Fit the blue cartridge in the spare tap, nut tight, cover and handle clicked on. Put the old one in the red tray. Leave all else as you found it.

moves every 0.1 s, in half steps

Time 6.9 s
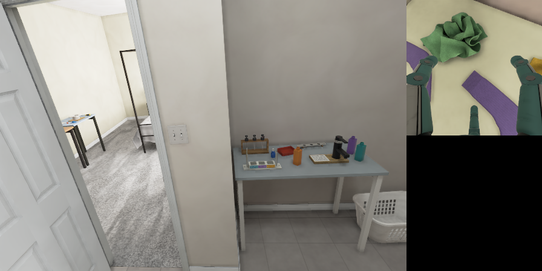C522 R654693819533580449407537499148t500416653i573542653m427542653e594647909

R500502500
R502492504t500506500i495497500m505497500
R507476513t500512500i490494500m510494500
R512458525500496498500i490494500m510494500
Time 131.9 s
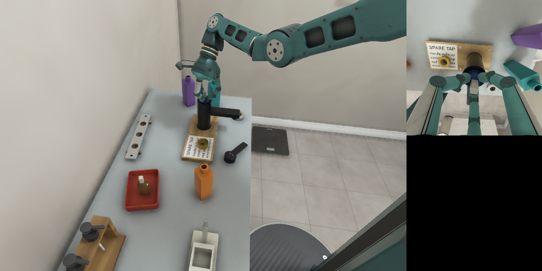C546 R500632433499600500556501583016t500483650i515508651m486508650e549565395

R500512500i465476467m532480474
Ri465476467m532480474
R500512500i465476467m532480474
Ri465476467m532480474
Ri465476467m532480474
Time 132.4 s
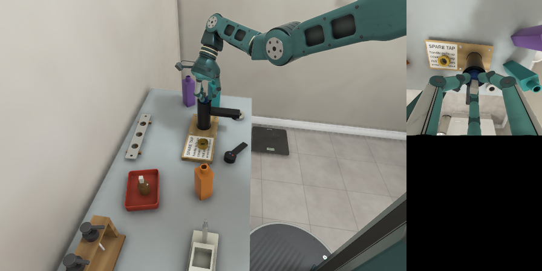C546 R500632433499600500555500584016t500483650i514508651m486508650e549564396

Ri465476467m532480474
R500508500i466476467m532480474
R500506500498504500500i466476467m532480474
R500504500498516500500i465475467m532480474
R500506500500528500500i466475467m532480474
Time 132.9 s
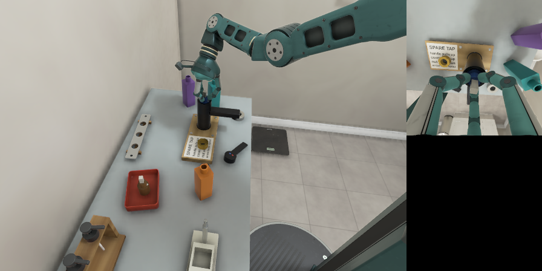C546 R500632433499600499559501581016t500483650i514508651m486508650e550565395

R500508500500522500500i466475467m532480474
R502512498i466475467m532480474
Ri466475467m532480474
Ri465475467m531480474
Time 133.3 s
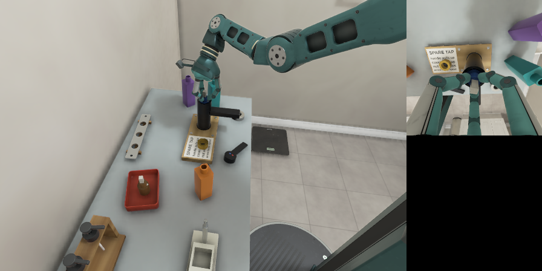C546 R500632433499600500566501575016t500483650i515508651m486508650e551567394

Ri466475467m531480474
Ri466475467m531480474
Ri466475468m531480475
R502508498i466475468m531480475
R502506498500496498500i466475468m531480475
R500506500500478498500i465475467m531480475
R500506500498460500500i465475467m531480475
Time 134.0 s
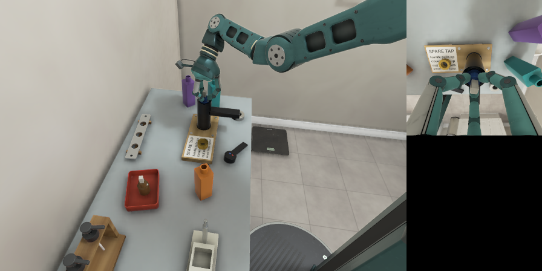C546 R500632433500600500561500579016t500483650i515508651m486508650e550566394

R502508500498468500500i466475467m531480475
R500512500500486500500i466475468m531480475
Ri466475468m531480475
Ri466475468m531480475
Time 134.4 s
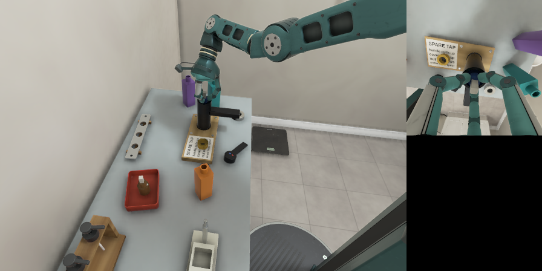C546 R500634433499600500549501587016t500483650i514508651m486508650e548562397

Ri466475468m531480475
Ri466475468m531480475
Rt500523487i472481478m525484483
Rt500508496i489492494m509494495
R502502500500498500500t500499500i500500501m500500501
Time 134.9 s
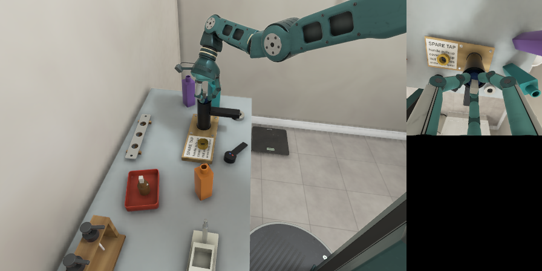C546 R500633433499600500549501587017t500483650i515509651m486508651e548562397

Rt500499500i501500500m499500500
Rt500499500i501501500m499501500
Rt500499499i501501499m498501499
R500502500t500494500i506503500m494504500
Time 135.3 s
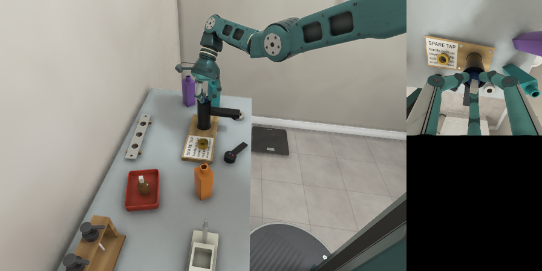C546 R500634433499600500548501588022t500480650i517510651m484509651e548562397

Rt500490501i508505500m491505501
Rt500488502i510506501m489506501
Rt500488503i510506502m489506502
R500494498t500489502i512507502m486508502
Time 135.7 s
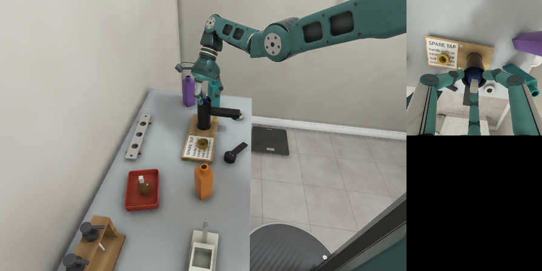C546 R500633433499600500548501587044t500468652i525514651m474515651e548562397

R500478500t500494501i513508502m485508502
R500458502t500498500i508505501m495503501
R500444500i501500500m501499500
R500446492i496498500
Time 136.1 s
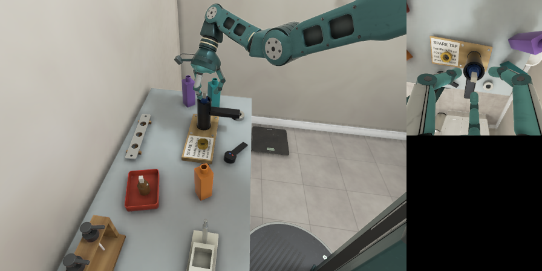C546 R500624433499600500548501587059t500464653i534520653m467519653e549564396

R501460484500504498500
R498478468500508498500
R497494450500510500500
R498512432500514500500
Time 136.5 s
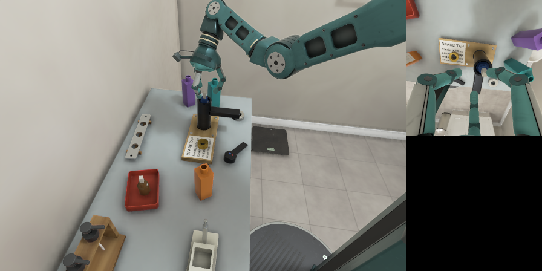C546 R500620425500600500553500584055t500464653i531518653m469518652e550570390

R498526420498518500500
R497544416498518500500
R496564422500516500500
R497584440500512500500
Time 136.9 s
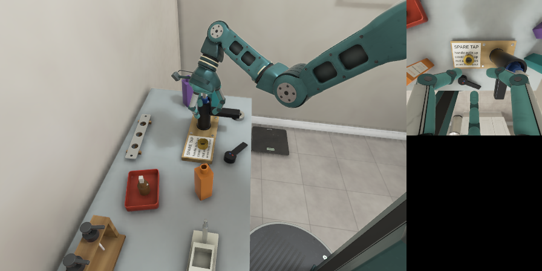C546 R499631408500600500563500577055t500464653i531518653m469518652e556582377

R498598462500510500500
R499598480
R500588492
R502570498
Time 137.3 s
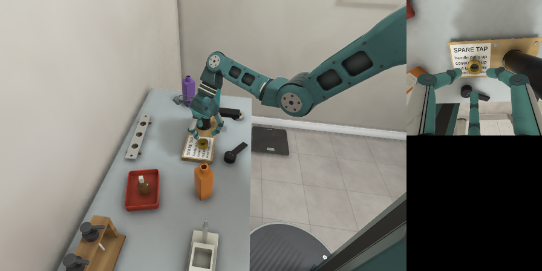C546 R499651404500600500566500575055t500464653i531518653m469518652e558585372

R500548500
R500528500
hold
hold
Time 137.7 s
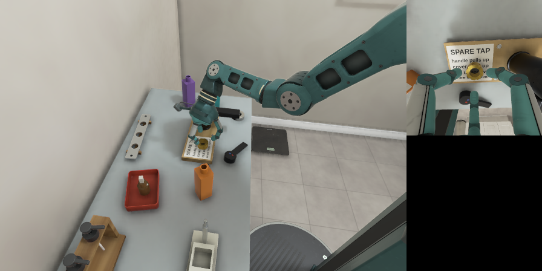C546 R499656404500600500566500575055t500464653i531518653m469518652e557584373

hold
hold
hold
R500512500
R498524502
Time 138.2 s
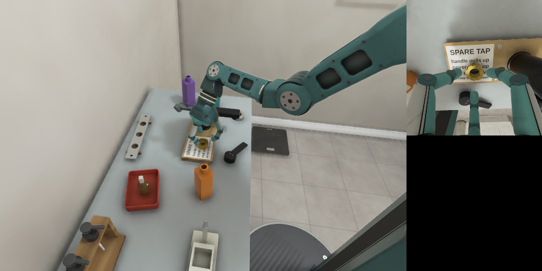C546 R499657404500600500566500575055t500464653i531518653m469518652e557584373

R498532502
R498532502t500503500i497498500m502499500
R500530500t500509500i492495500m507496500
R500520500t500506500i496497500m505497500
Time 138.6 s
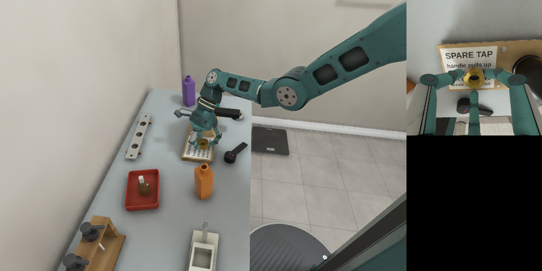C546 R499664404500600500566500575046t500469653i527515653m472516653e555582375

R500510500t500509497i488493495m512493496
Rt500502500i498499500m502499500
Ri501500500m503498500
Rt500509497i489493496m511494496
